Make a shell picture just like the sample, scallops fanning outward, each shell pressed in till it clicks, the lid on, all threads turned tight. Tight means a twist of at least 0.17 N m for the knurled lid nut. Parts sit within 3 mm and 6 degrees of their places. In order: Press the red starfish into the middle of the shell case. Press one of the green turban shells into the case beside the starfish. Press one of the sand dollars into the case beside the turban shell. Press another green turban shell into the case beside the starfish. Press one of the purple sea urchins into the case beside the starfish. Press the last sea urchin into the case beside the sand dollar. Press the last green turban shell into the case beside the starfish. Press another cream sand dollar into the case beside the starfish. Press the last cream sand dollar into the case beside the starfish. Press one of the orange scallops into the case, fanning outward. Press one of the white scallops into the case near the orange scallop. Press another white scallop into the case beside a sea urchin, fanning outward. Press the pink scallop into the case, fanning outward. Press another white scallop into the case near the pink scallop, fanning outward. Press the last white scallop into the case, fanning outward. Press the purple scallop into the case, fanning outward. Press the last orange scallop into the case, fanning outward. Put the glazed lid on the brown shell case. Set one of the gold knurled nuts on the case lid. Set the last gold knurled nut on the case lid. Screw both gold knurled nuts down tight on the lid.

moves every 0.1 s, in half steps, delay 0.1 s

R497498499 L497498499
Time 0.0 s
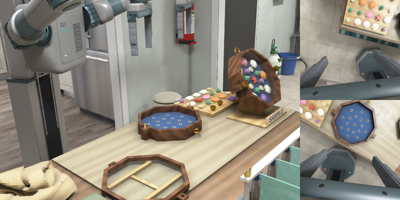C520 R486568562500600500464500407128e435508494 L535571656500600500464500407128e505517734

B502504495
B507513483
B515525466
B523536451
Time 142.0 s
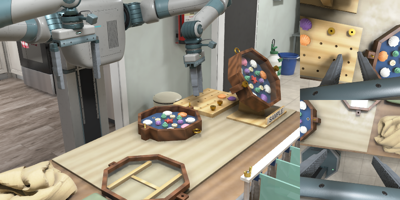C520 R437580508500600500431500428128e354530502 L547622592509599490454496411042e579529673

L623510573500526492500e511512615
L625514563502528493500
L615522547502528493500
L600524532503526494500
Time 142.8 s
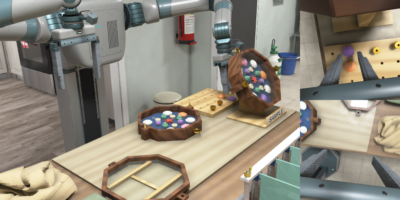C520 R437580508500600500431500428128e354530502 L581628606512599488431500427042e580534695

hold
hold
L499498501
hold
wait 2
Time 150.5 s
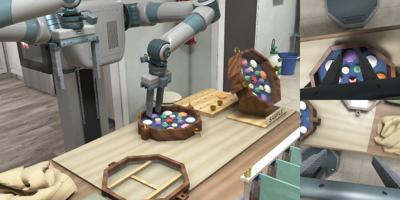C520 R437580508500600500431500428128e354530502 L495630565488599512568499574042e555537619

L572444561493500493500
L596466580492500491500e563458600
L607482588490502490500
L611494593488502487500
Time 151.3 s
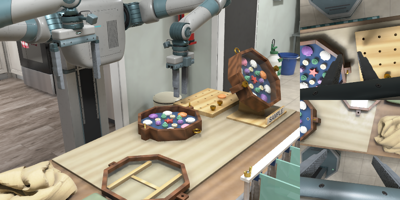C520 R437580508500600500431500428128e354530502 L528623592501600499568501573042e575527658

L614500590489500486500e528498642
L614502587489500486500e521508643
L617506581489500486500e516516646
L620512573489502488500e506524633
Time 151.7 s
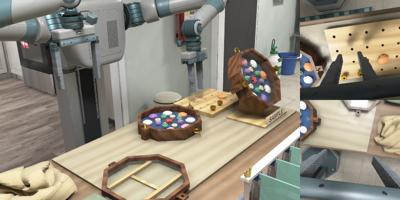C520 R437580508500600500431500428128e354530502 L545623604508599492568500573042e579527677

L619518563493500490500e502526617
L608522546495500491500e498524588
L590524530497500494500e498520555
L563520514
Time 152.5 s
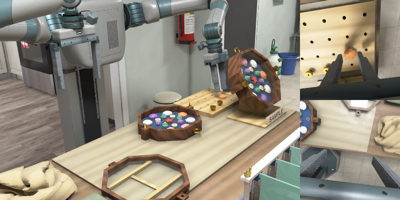C520 R437580508500600500431500428128e354530502 L572629615514598487569500573042e579533702

hold
L501520499
L504538496
L507546496
L506536497
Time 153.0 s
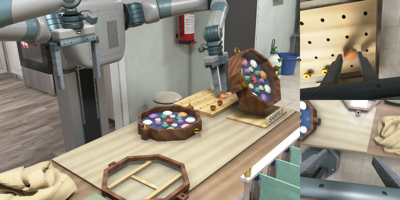C520 R437580508500600500431500428128e354530502 L573634615514598487569500573042e580535700

hold
L500508500
hold
L499500501500500500485
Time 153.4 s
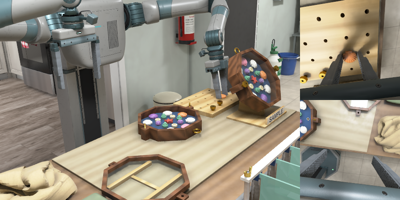C520 R437580508500600500431500428128e354530502 L573636614514598487569500573042e580537700

L499498501
hold
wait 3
L499482501
L496462501499502499500
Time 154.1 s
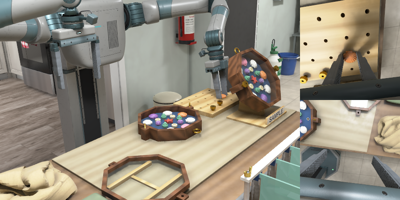C520 R437580508500600500431500428128e354530502 L573636614514598487569500573037e580537700

L477436500499506499500e496466507
L455422496500514500500e494456497
L421428482501526501500e498456477
L397444460501540501500e500464445
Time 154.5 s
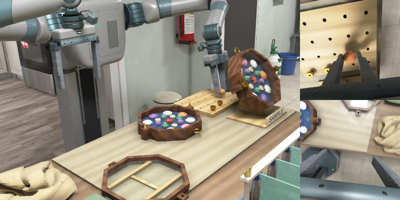C520 R437580508500600500431500428128e354530502 L570628614514598486571500570037e579532701

L387466434501548501500e502472410
L390480412500554500500e499476384
L394490399500556500500e494484367
L400494391499556501500e487490363
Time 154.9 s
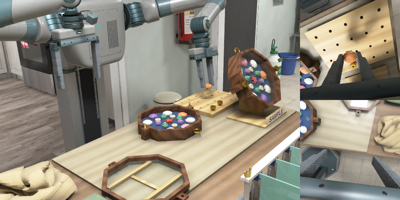C520 R437580508500600500431500428128e354530502 L551620602509598484589499546037e579526683

L403496388499556501500e483494367
L404496389499556501500e474498367
L406496388499556501500e468502369
L406496388499554501500e463506372
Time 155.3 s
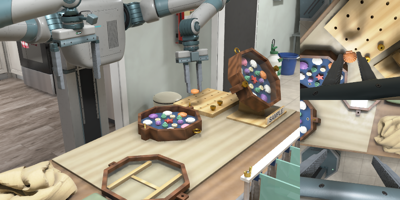C520 R437580508500600500431500428128e354530502 L534620583503598482599499515037e575524659

L406496388499554501500e456512373
L407498389499554501500e451512380
L407498389497556500500
L407496389497556500500
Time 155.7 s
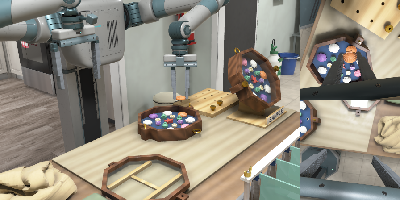C520 R437580508500600500431500428128e354530502 L518619563497598482598500482037e566526638

L406498391497556500500
L407504392499554501500
L416522401499554501500
L428542417499550501500
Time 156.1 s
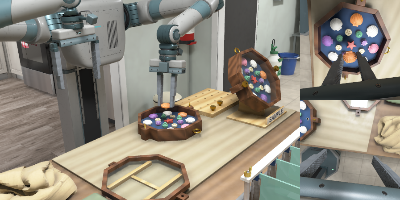C520 R437580508500600500431500428128e354530502 L502620544491598484587500451037e555531619

L452550444497540500500
L475546471497528500500e472540466
L492528491497516500500
L499514501
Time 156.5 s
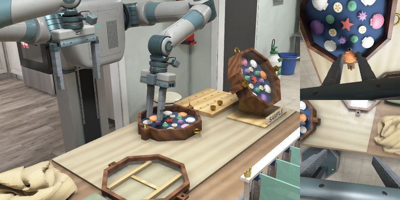C520 R437580508500600500431500428128e354530502 L494627534488598486575500434037e549538612

hold
hold
hold
hold
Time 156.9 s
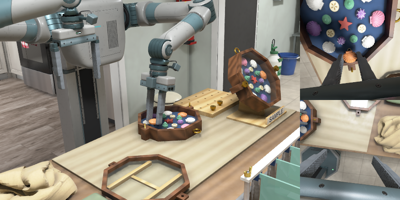C520 R437580508500600500431500428128e354530502 L494629534487598486573500431037e549539612

hold
hold
L501496504
hold
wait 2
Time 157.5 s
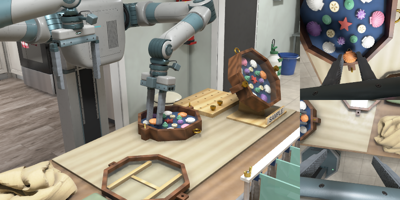C520 R437580508500600500431500428128e354530502 L494629534487598486573500431037e549539612

L500512503
L500526503
L500536503
L500536503
L500542503
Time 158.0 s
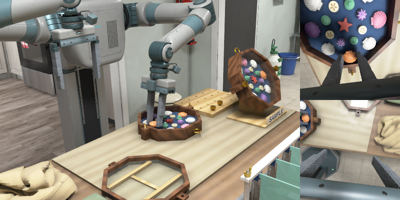C520 R437580508500600500431500428128e354530502 L494632535487598486573500431037e549541611

L501548504
L500536503
hold
hold
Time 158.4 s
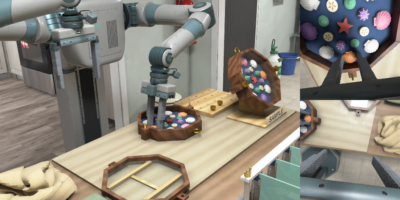C520 R437580509500600500431500428128e354530502 L494636535487598485573500431037e549544611

hold
hold
hold
L503514503
L503502503501500499510
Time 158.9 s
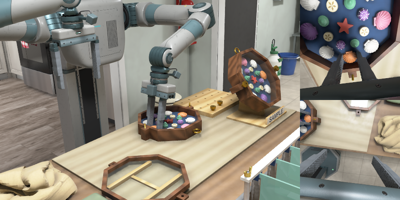C520 R437580508500600500431500428128e354530502 L494636535486598485573500431037e549544611

L503498503501500499505
hold
hold
L499494504
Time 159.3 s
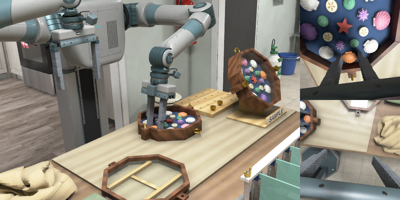C520 R437581508500600500431500428128e354530502 L495636534487598486573500431042e549544611

L499484504
R500500503 L501470504
R511504497 L510444513500506500500
R527512491500500500460 L524426527500516500491
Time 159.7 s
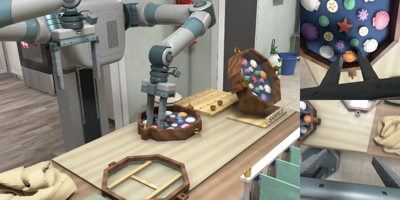C520 R437580508500600500431500428128e354530502 L495635535487598486573500431042e549543611

R557524478500498500460 L551428553499532499500
R583538468499498499460e574498479 L575448578499544496500e562468576
R605548457499498499460e594500476 L594472595496554493500e569478589
R616554450499498499460e605504477 L603486601496560487500
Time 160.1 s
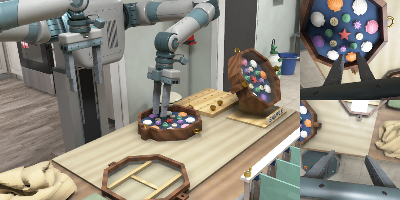C520 R447585504500600501431500427071e365530498 L504623544486598488558498419033e559535624

R620556448499498499474e615512478 L606496604495562483500
R620556448e619516482 L606498604493564479500
R620558448e622516488 L607498602495562474500
R620558448497498500500 L608498601496562473500
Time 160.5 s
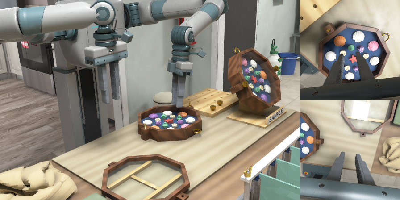C520 R467595494500600501432500427030e384532495 L522622561492599488525490404033e570532642

R621556447 L610502600498562472500
R621558447 L613502597501562472500
R620562448497498497500 L616506594503560472500e528490598
R611570451 L617510587506560472500e522492592
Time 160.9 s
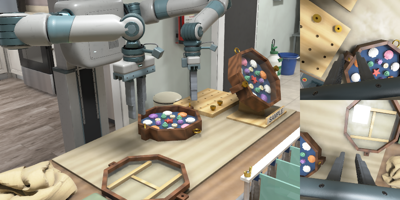C520 R487605485499600501433500426030e406536496 L541623577504599487486487402033e576530661

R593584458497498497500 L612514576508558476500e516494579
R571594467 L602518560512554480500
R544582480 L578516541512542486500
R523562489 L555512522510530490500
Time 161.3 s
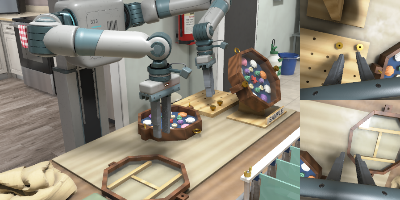C520 R503619479499600501433500425030e421544499 L560625589513599488454496412033e579529673

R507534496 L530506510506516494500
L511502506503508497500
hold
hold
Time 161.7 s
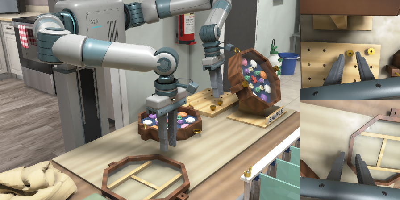C520 R505626477500600500433500425030e423547499 L565627591514598490445500417033e579530674

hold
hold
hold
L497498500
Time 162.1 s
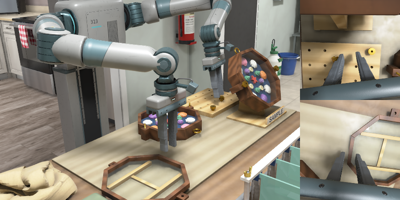C520 R505626477500600500433500425030e422547499 L565627592515598490445500417033e579530674

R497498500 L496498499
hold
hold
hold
